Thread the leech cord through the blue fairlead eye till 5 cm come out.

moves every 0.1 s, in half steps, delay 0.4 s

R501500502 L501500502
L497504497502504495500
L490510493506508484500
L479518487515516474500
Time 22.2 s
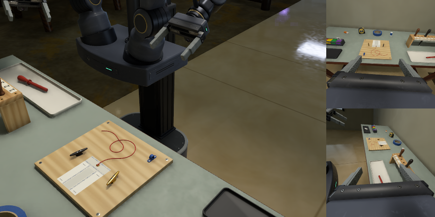C535 R391587506541547422420478445110e391518614 L502594454438544435428502570110e497513529

L472524482521524464460
L464532474524532461460
L456540469521542460460
R500498500 L449548464506546464460
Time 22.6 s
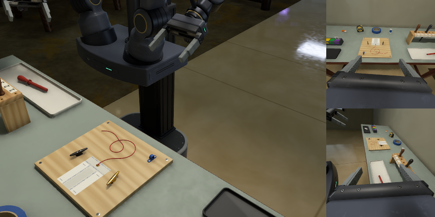C535 R391588507541547422420478445110e391518614 L500596452439554442433505574110e496513530

L445552459489548470460
L442554458475546478460
L440556459470546481460
L442558463470544481467
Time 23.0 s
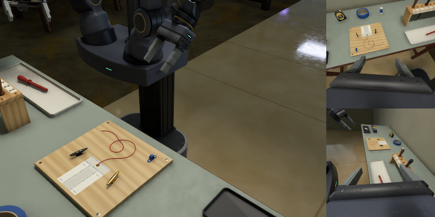C535 R390587506541547422420478445110e391518614 L489606444445577468464513592070e503514525

L443560462470546476500
L447560465478544470500
L450558467489542461500
L457552471499536459500
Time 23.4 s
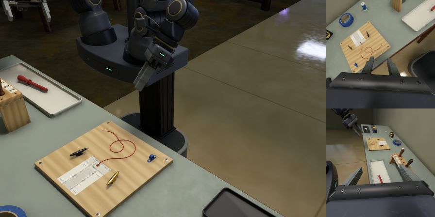C535 R390587506541547422420478445110e391518614 L477618435446579470499535594020e513518512

L464548474506532460500
L477538484508524468500
L487528490505518478500
L494518496503512488500
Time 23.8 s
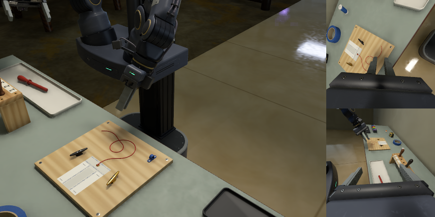C535 R390587506541547422420478445110e391518614 L467629429459588477532537587020e516525496

L499508498502504495500
hold
hold
hold
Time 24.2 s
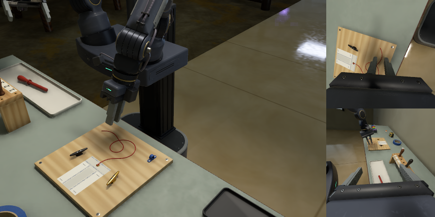C535 R390587506541547422420478445110e391518614 L463636426472595487550526583020e511530486

L499498503
L499500503502500499500
L497508503506500489500
L496516502512500477500
L496520500513500470500
L496522500515498469500
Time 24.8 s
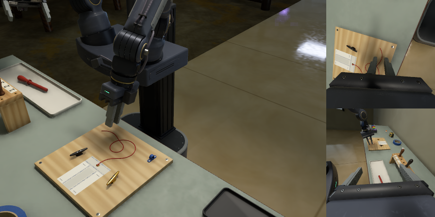C535 R390587506541547422420478445110e391518614 L463636426473595487550525583020e510530485

L496520502511498475500
L499518503507498482500
L501512502504500489500
L501508502
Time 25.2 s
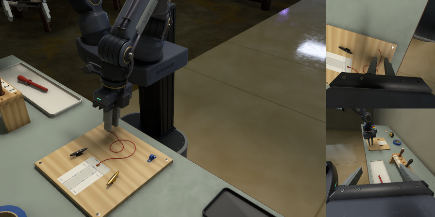C535 R390588506541547422420478445110e391518614 L462640426491600497553507585020e502533478

L501504502
L501502502
hold
L501500502500500500488
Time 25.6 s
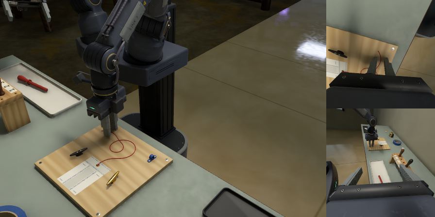C535 R390587506541547422420478445110e391518614 L462644426500600500553500585020e498536475

hold
hold
hold
hold
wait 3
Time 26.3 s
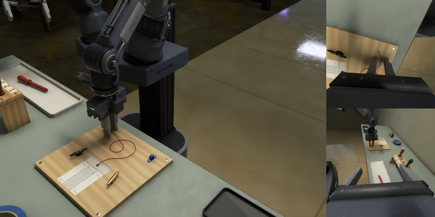C535 R390588506541547422420478445110e391518614 L462644425500600500553500585010e498536475

L501500502500500500497
hold
hold
hold
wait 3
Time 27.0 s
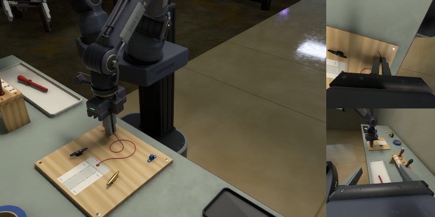C535 R390587506541547422420478445110e391518614 L462644425500600500553500585003e498536475

hold
L501494502
L501486502
L501476502
L499472503
L499480503
L500490500
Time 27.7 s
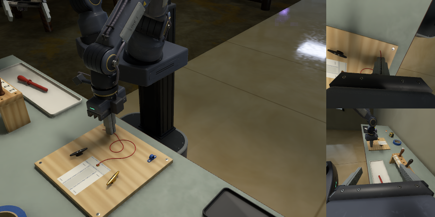C535 R390588506541547422420478445110e391518614 L462643426500600500553500585001e498535475

hold
L501498502
hold
hold
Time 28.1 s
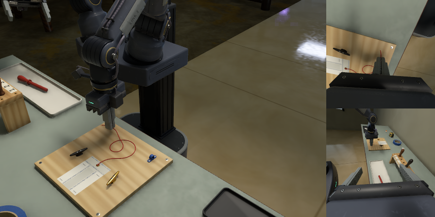C535 R390587506541547422420478445110e391518614 L462639426500600500553500585001e499534477

hold
L502498504
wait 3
L502494499496512500500
L504490498490524498500
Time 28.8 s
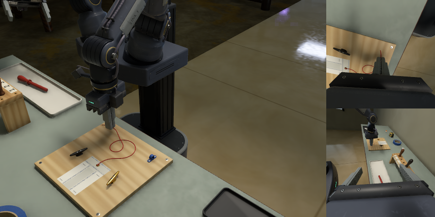C535 R390587506541547422420478445110e391518614 L462639426500600500553500585001e499534477

L507486497482538493500
L508486494473546488500
L512488492464554483500
L511488491460558479500
L512490492461558471500
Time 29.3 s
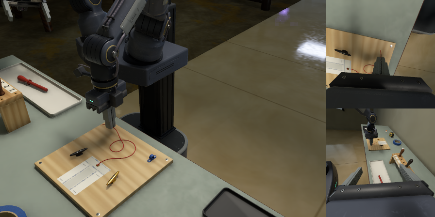C535 R390587506541547422420478445110e391518614 L463638425501600495562503578001e500532480

L511492491464560468500
L511492491468560464500
L513492490474560461500
L513494490483560457500
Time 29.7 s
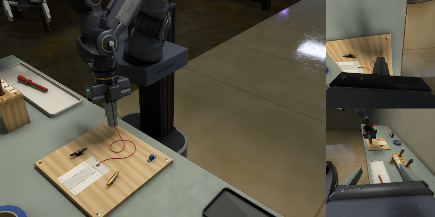C535 R390587506541547422420478445110e391518614 L465635423508593464591508541001e499527486

L514496487492562453500
L514496487501562453500
L517498488506560454500
L517498488508560455500
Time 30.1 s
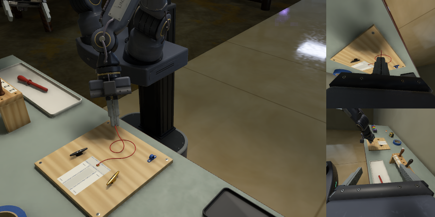C535 R390587506541547422420478445110e391518614 L467634421511583445599489503001e496525489

L516500486510560454500
L516500486510560454500
L516502486511560456500
L516502486514560459500
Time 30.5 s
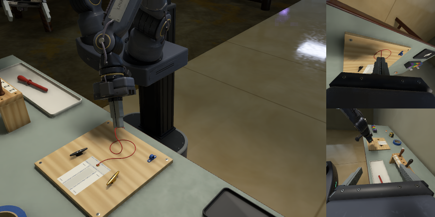C535 R390587506541547422420478445110e391518614 L470634418512579440582458461001e496526488

L518504487519560459500
L517504488522556466500e518508492
L515504489527550473500e529512487
L515502489531548477500e531516482
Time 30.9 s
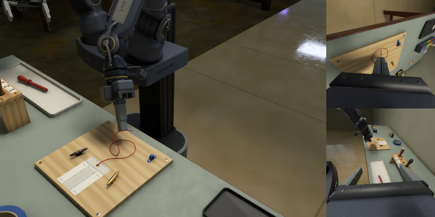C535 R390587506541547422420478445110e391518614 L474635415512580442534442426001e496526487

L513504490533546481500e528520479
L513506490534548483500
L514508487539552485500
L518510486544558487500
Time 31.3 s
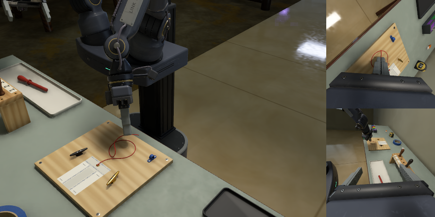C535 R390587506541547422420478445110e391518614 L477636412511587452495452412001e501528485

L518512486542556492500
L518512486533550496500
L518510487523542497500
L515508489514532496500
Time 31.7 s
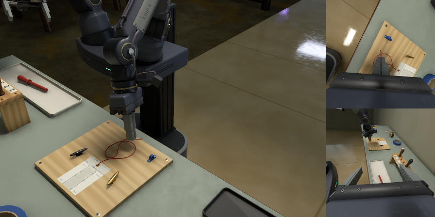C535 R390587506541547422420478445110e391518614 L479637409508596474459479411001e507535477

L511506491506520499500
L510506493
hold
hold
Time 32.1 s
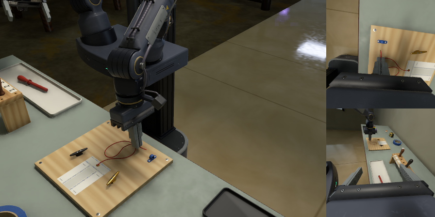C535 R391587506541547422420478445110e391518614 L483640406506600493431499428001e509543471

L501498502
hold
hold
L504498498
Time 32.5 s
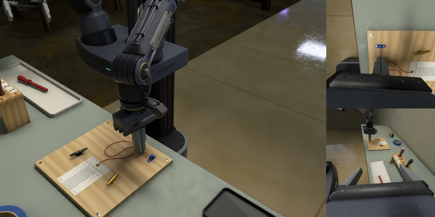C535 R391587506541547422420478445110e391518614 L485642404506600494427501432001e510544470

L508500494
L510500493
L511500495
L509500496
L509500496
L509498496
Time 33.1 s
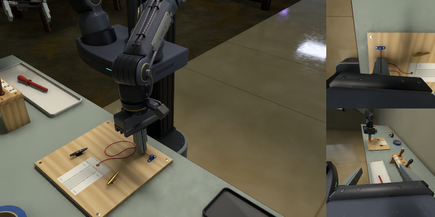C535 R391587506541547422420478445110e391518614 L486642403506600494427501432001e510545469

L511498495
L508500494
L506500495
L505498498
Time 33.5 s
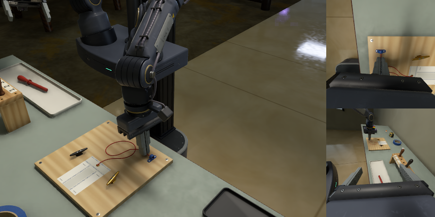C535 R391587506541547422420478445110e391518614 L488642402506600494427501432001e511546469

hold
hold
hold
L499498503500500500527
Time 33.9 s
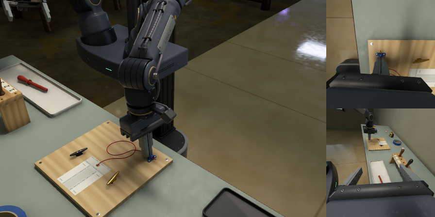C535 R391587506541547422420478445110e391518614 L490642400506600494427501432001e511547468

hold
hold
hold
L501498502
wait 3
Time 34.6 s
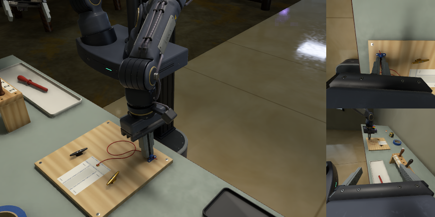C535 R391587506541547422420478445110e391518614 L490642400506600495427501432019e511547468

L502496499501498502500
L506492495504494505500
L513492490506490508500
L519494485506488508500
L522498481505492506500
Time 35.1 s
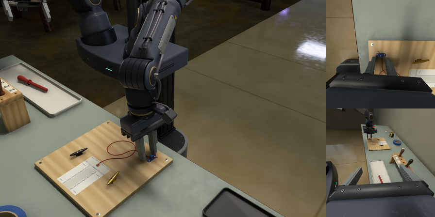C535 R390587506541547422420478445110e391518614 L490642400506600495427501432028e511547468

L521502484504496505500
L516506491
L507508497
L503508501
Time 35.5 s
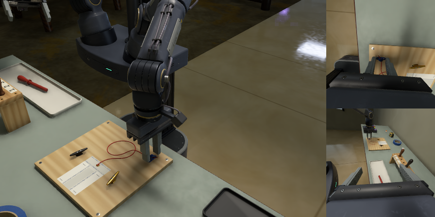C535 R391587506541547422420478445110e391518614 L493641397501600499432500427028e513550466

hold
hold
hold
hold
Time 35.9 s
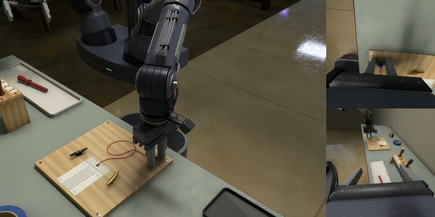C535 R391587506541547422420478445110e391518614 L495643395500600501432500426028e514553464

L499496503499500498480
hold
hold
hold
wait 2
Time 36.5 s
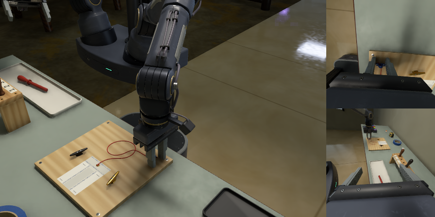C535 R391587506541547422420478445110e391518614 L495643395500600500432500426028e514553464

hold
hold
L501498502498500501497
hold
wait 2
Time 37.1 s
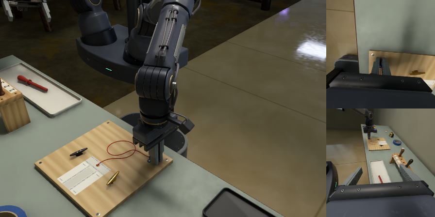C535 R391587506541547422420478445110e391518614 L495643395500600500432501426006e514553464

hold
hold
hold
hold
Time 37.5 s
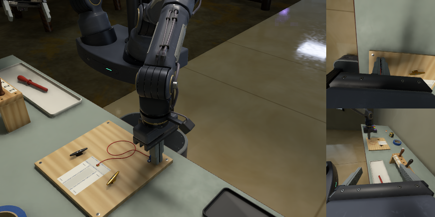C535 R391587506541547422420478445110e391518614 L495643395500600500432500426000e514552465

L508498494494500501500
L518496486486500498500
L526494480476500495500
L528492479468500497500
L528492479463500497500
L524492480461500496500
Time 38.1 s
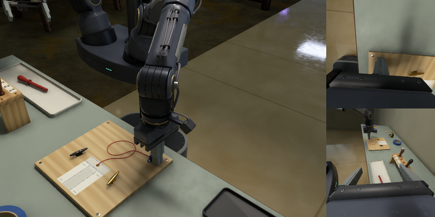C535 R391587506541547422420478445110e391518614 L497643393501600495432497426000e515552466

L524492480461500496500
L522492481463500495500
L519492485468500497500
L513492490475500498500
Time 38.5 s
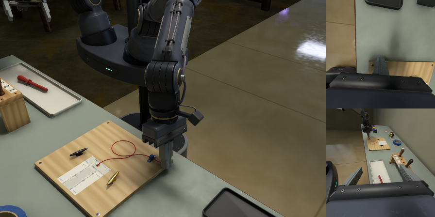C535 R391587506541547422420478445110e391518614 L503642388503595470432480429000e517545471

L506494495486500498500
L502496499
L501498502498500501500
hold
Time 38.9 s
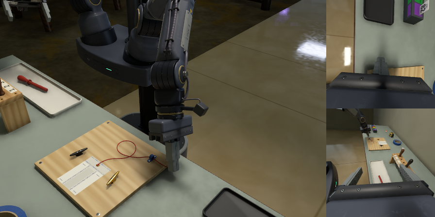C535 R391587506541547422420478445110e391518614 L507641385505586449432466435000e515541474

hold
hold
hold
L501498502500500500530
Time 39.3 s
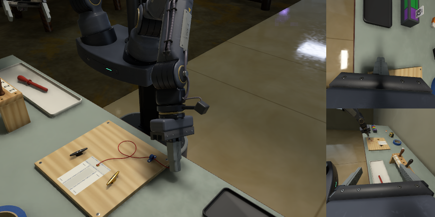C535 R391587506541547422420478445110e391518614 L507641385505585447431465436000e515541475

hold
hold
hold
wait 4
L500488504499500498540
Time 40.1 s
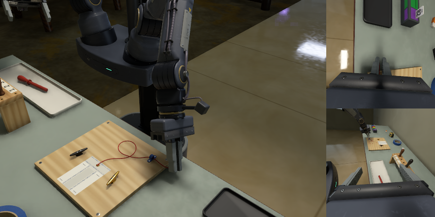C535 R391587506541547422420478445110e391518614 L507641385505585447431465436022e515541474

L501470506497498497540
L503450512492498492540
L506438519488498488540
L508430523485496487540
L509428525485496485540
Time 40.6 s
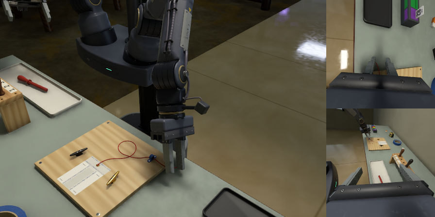C535 R391587506541547422420478445110e391518614 L507640385506585447431465436030e514539476

L508440523485496485540
L506454517488498488540
L504470509492498492500
L504486505
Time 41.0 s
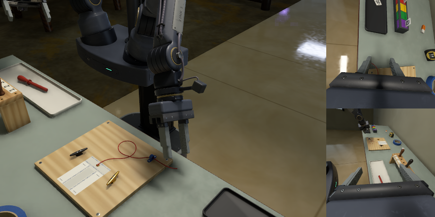C535 R391587506541547422420478445110e391518614 L509627388514579440430465438068e508530485

hold
hold
hold
hold
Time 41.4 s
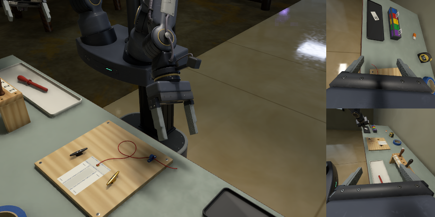C535 R390587506541547422420478445110e391518614 L510619391521572434428465439110e506526490

hold
L499498503
hold
hold
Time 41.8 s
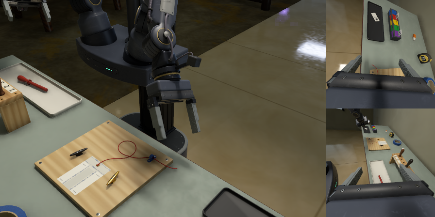C535 R390587506541547422420478445110e391518614 L510619391521573434428466439110e506526490

hold
hold
hold
hold
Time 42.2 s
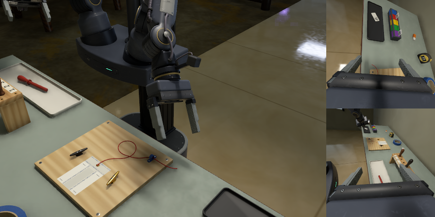C535 R390587506541547422420478445110e391518614 L510619391521573434428466439110e506526490

done
